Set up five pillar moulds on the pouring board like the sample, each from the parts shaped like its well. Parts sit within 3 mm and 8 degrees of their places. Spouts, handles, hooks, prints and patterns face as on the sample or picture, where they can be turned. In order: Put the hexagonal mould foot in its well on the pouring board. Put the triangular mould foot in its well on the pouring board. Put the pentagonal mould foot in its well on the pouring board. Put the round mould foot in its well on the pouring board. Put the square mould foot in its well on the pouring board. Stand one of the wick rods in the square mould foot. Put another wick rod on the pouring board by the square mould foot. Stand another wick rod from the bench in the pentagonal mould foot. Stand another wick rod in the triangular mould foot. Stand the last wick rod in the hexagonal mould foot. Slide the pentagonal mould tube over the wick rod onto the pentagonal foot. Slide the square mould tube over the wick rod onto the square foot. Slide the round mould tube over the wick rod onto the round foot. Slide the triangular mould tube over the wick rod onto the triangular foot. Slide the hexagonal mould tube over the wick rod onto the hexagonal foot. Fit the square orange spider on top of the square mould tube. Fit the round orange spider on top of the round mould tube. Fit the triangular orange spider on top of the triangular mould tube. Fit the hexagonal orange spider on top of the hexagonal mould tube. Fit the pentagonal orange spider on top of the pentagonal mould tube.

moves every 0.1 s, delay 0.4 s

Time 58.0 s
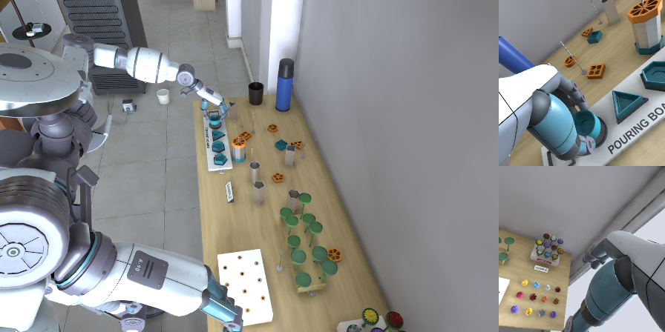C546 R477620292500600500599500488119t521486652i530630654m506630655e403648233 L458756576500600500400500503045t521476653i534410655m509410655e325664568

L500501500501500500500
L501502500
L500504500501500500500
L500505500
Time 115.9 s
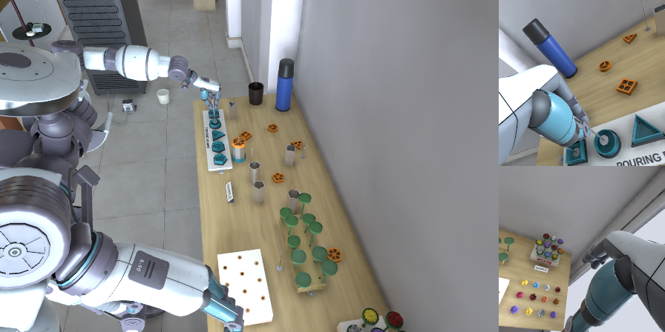C546 R477620292500600500599500488119t521486652i530630654m506630655e402648232 L458738577508600504405509469000t521454654i525435655m509445583e315668563

L500504500
L500505500e501502500
L500506500e501503500
L500506500e501501500
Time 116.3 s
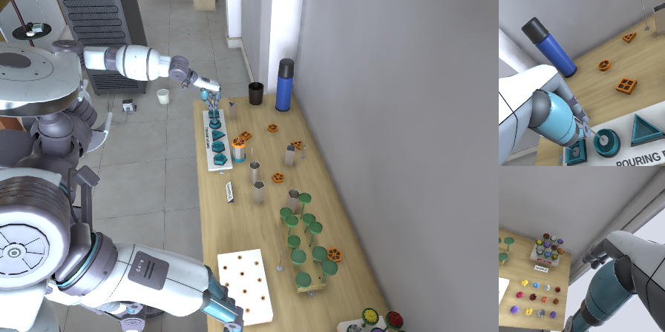C546 R477620292500600500599500488119t521486652i530630654m506630655e402648232 L458738577507600503405508468000t521454654i525435655m509445583e315668564

L500505500t502494498i501506498e501501500
L500503500
hold
hold
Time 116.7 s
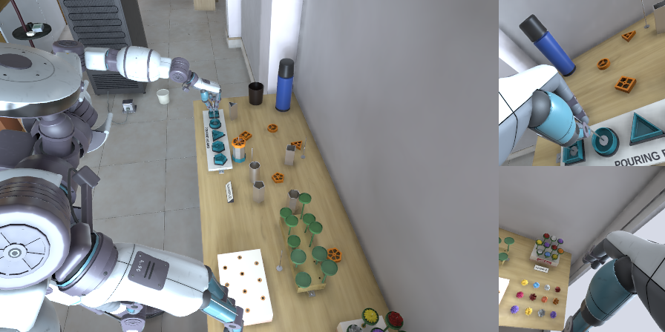C546 R477620292500600500599500488119t521486652i530630654m506630655e403648233 L458741577507600503405507468000t521454654i525435655m509445583e316669564

hold
L500501500t501495499i500504499
Lt500498500i500501500
L500501501t500501500i501500500
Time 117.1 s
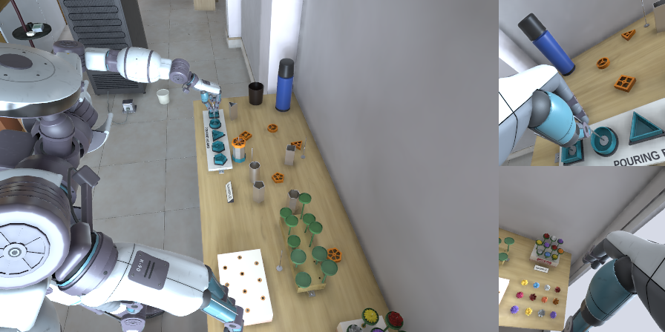C546 R477620292500600500599500488119t521486652i530630654m506630655e403648233 L458742577507600503405508468000t522454653i525435655m509445583e316669564

Li500500499
L500501500t500501500i499498500
L500499500t501497500i500501500
L500490500t501498499i500498500
L500478500t501501499i500493500
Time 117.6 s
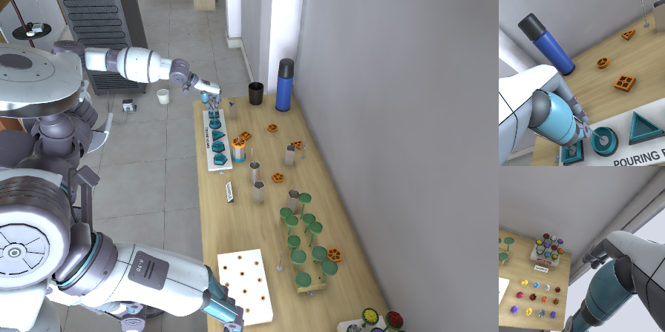C546 R477620292500600500599500488119t521486652i530630654m506630655e403648233 L458742577507600503405508468000t521455654i525435655m509445583e316669564

L503465498t500506499i498486499m500500503e499502499
L510459495500501500500t500511499i498481498m500501506
L525468487500504500500t500509500i498488500m500500503
L539483480500506500500t500504500i499496501m500500503
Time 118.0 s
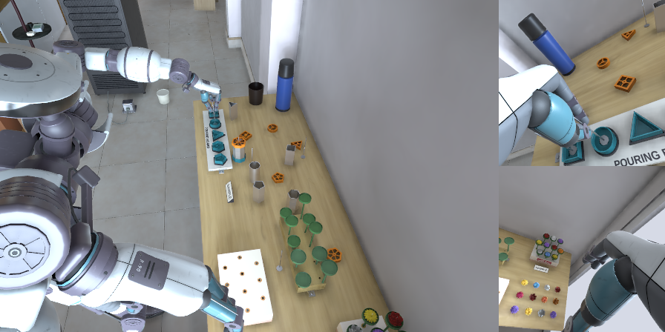C546 R477620292500600500599500488119t521486652i530630654m506630655e403648233 L458741577507600503405507468000t522456654i525435655m509445583e316669564

L548493476500507500500m500500503
L550498476500507500500t500499500m500500503
L549500475500507500500m500500503
L548501475500507499500m500500503
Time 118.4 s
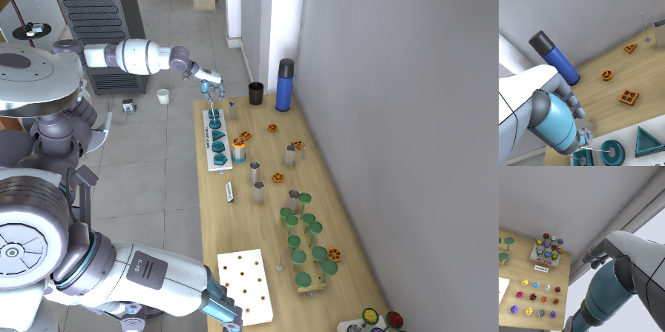C546 R477620292500600500599500488119t521486652i530630654m506630655e403648233 L462726574508600503405508471012t522465653i523418654m509446587e319667565

L548500475500507499500
L548501475500507499500
L549501475500506499500
L549501475500506499500e552485501
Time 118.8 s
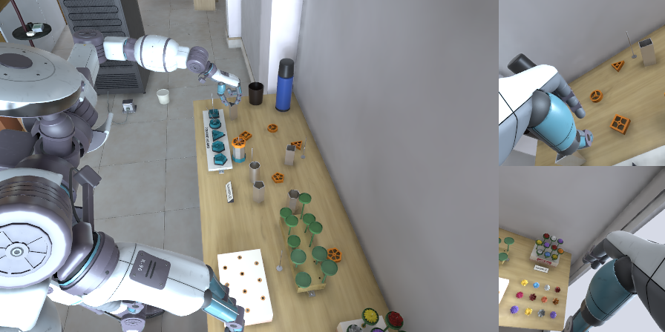C546 R478620292500600500599500488119t521486652i530630654m506630655e403648233 L483724564507600502402507481012t522465653i523419655m509446590e339661572

L548501475500507499500
L548499476501507499500
L548501475500507499500
L548501475500507499500
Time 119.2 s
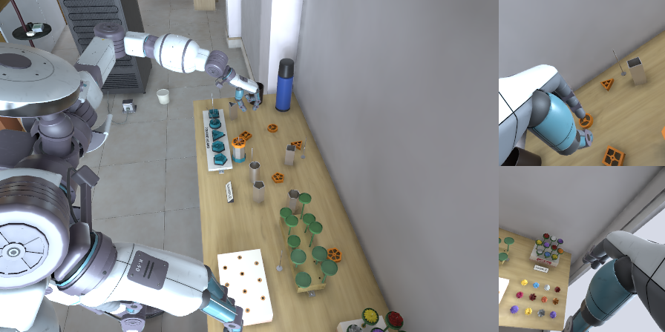C546 R477620292500600500599500488119t521486652i530630654m506630655e403648233 L504725554508600501401508490012t522465653i523419655m509446592e362655574

L548502476500507499500e551491487
L548502476500507499500e552491484
L549501475500507499500
L548504475500507499500
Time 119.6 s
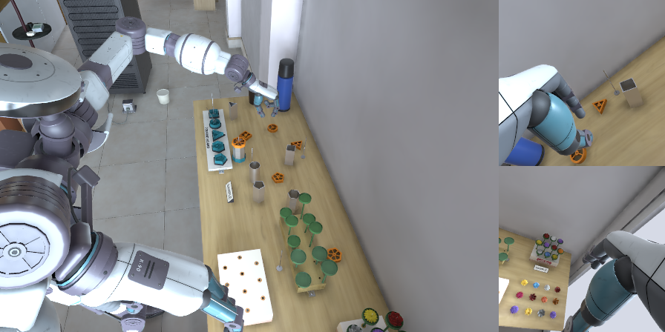C546 R477620292500600500599500488119t521486652i530630654m506630655e403648233 L524725543508600500400508501012t522465653i523419655m509446592e385650572

L545507477500506499500
L541509480500505499500
L529514485500504499500e529505484
L517515491
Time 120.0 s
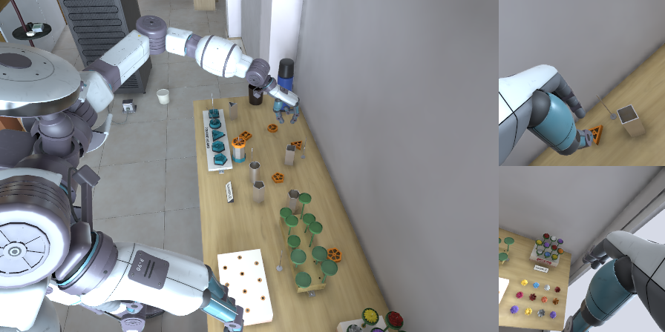C546 R477620292500600500599500488119t521486652i530630654m506630655e403648233 L545726532509600499401509511012t522465653i523419655m509446592e407646566

L507510497501501499500
hold
L499500501500500499500
hold
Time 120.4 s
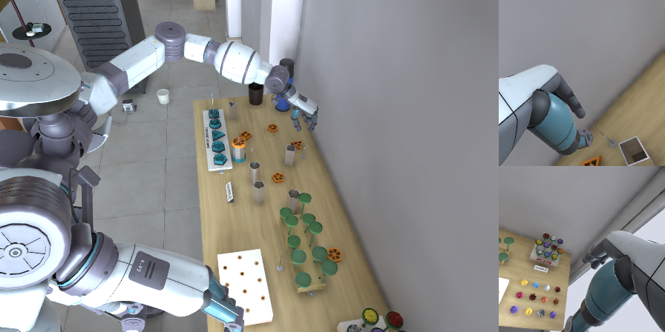C546 R478620292500600500599500488119t521486652i530630654m506630655e403648233 L562730523509600498402509519012t522465653i523419655m509446592e424649557

L500501500
L500506500
L500511500
L500515500
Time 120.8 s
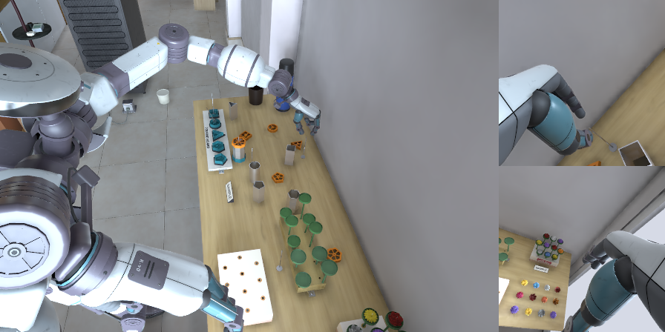C546 R477620292500600500599500488119t521486652i530630654m506630655e403648233 L564732523510600498403510520012t522465653i523419655m509446592e426650556

L500516500
L500518500
L500519500
L500516500e503505498
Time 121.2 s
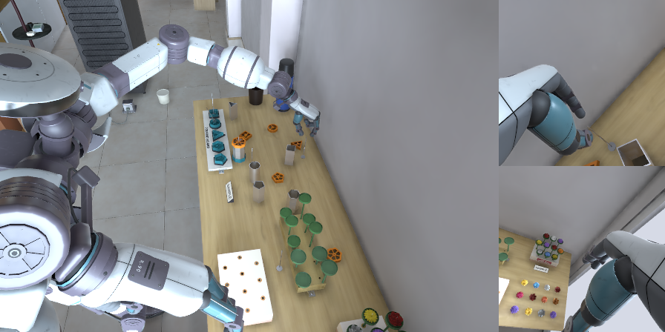C546 R477620292500600500599500488119t521486652i530630654m506630655e403648233 L564735523510600498403510520012t522465653i523419655m509446592e427651556

L500514500e503503498
L500507500
hold
hold
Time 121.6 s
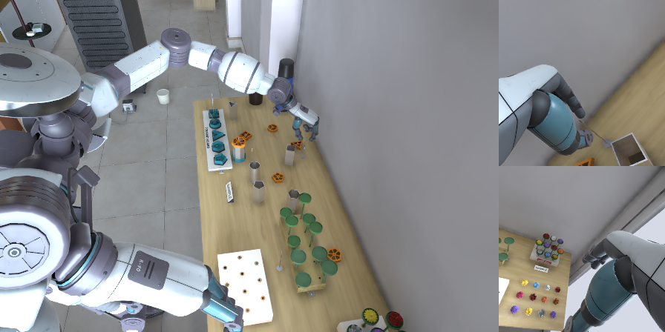C546 R477620292500600500599500488119t521486652i530630654m506630655e403648233 L564742523510600498403510520012t522465653i523419655m509446592e428654556

hold
L500501500i500502500
L501501500t500496500i501505500
hold
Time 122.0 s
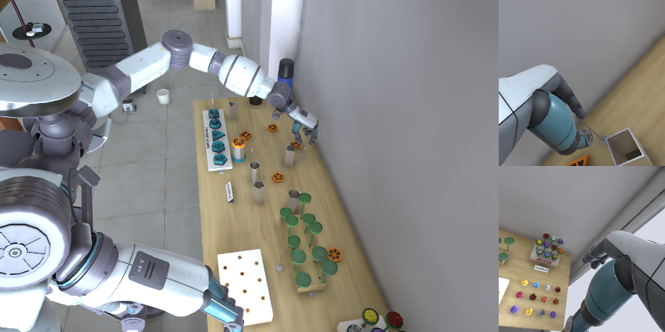C546 R477620292500600500599500488119t521486652i530630654m506630655e403648233 L564746523510599498403510520012t522465653i523419655m509446592e429655555

Li501505500
Lt499497500i500505500
Lt499497500i500505500
Lt499497500i500505500
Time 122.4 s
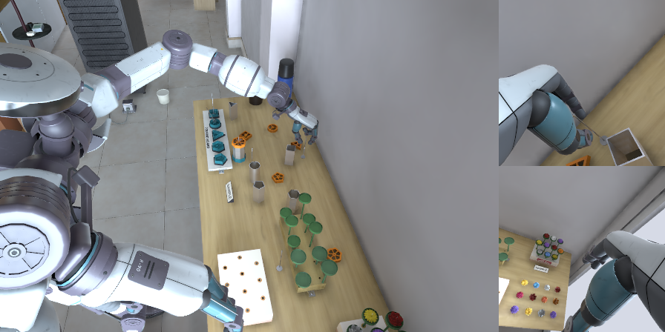C546 R477620292500600500599500488119t521486652i530630654m506630655e403648233 L564746523510599498403510520008t522463653i524422655m509446592e429655555

Lt500496500i501505500
Lt500496500i500505500
Lt500496500i500505500
Lt500496500i500504500
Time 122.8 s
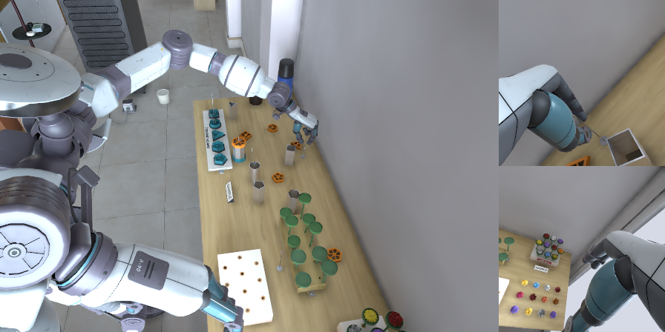C546 R477620292500600500599500488119t521486652i530630654m506630655e403648233 L564746523510599498403510520002t521459653i524428655m509446592e429655555

Lt500496500
L500495500t500499500i500503499
L500490500t501496498i501506498m500500498
L500485500m500501496
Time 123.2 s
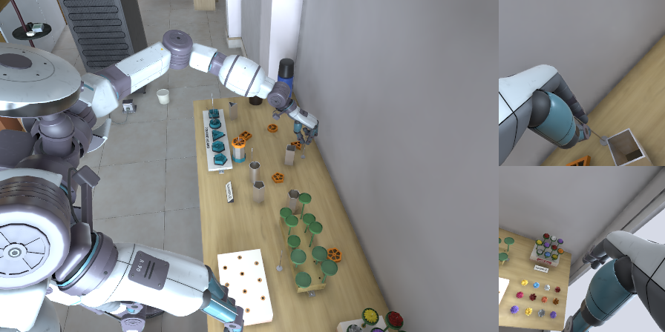C546 R477620292500600500599500488119t521486652i530630654m506630655e403648233 L564746523510599498403510520000t521455653i525433656m509446592e429655555

L500484500t501495498i501506498
L500489500m500500496
Li501505499m500500496
Lt501495499
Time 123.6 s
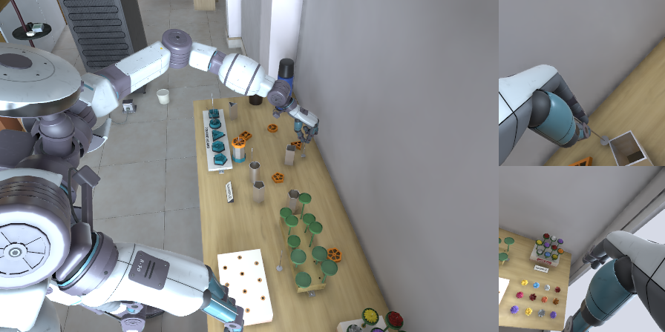C546 R477620292500600500599500488119t521486652i530630654m506630655e403648233 L564743523510599498403510520000t521454653i525435655m509446591e428655555

Lm500499497
L500499500
L500493500
L500486500e498492501
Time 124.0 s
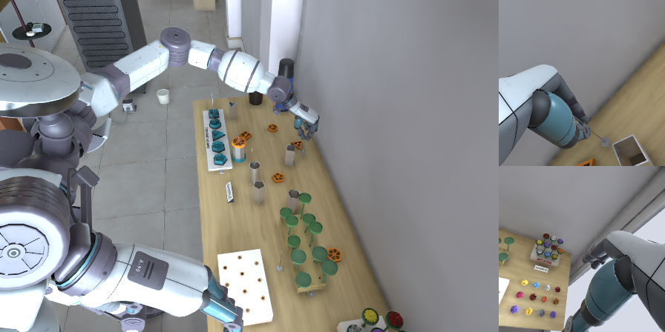C546 R477620292500600500599500488119t521486652i530630654m506630655e403648233 L564740522510599498403510520000t521454653i525435655m509446586e427653556

L500477500e498489501
L498471500e494488503
L494464500e490484505
L486462499
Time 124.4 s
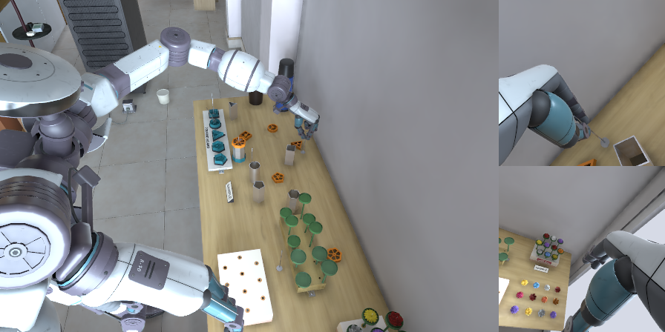C546 R477620292500600500599500488119t521486652i530630654m506630655e403648233 L564738523510599498403510520000t521454653i525435655m509445584e427653556

L475462497
L462468497
L453477496e458491519
L449484495e454495519
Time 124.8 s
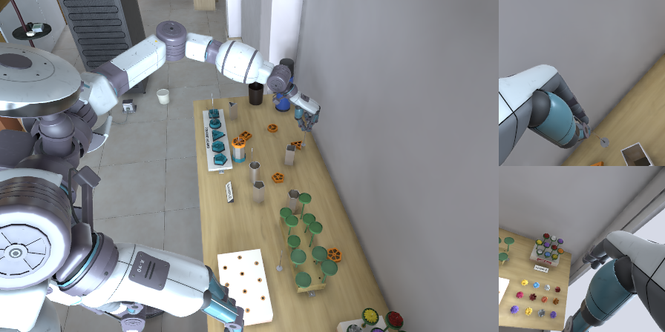C546 R477620292500600500599500488119t521486652i530630654m506630655e403648233 L562725523510599498403510520000t521454653i525435655m509445584e425648557

L447491495e452500518
L446496495e453505516
L446496495e452508514
L446498494e450511513
